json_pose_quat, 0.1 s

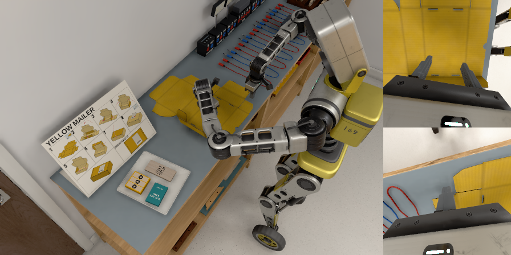R 375 -131 35, 0 -3 -100, 8 100 -3, 0. L 490 108 96, -2 -29 -96, -95 29 -7, 70. Base. Camera 70 925 1184, 32 -50 -80, -85 -53 0
{"right": {"position": [0.375, -0.131, 0.035], "rotation": [0.002, 0.039, 0.999, -0.016], "gripper": 0.000}, "left": {"position": [0.490, 0.108, 0.096], "rotation": [0.097, 0.585, -0.797, 0.114], "gripper": 0.070}, "base": [0.000, 0.000, 0.000]}

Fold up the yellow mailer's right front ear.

{"left": {"position": [0.489, 0.099, 0.073], "rotation": [0.105, 0.642, -0.752, 0.107]}}
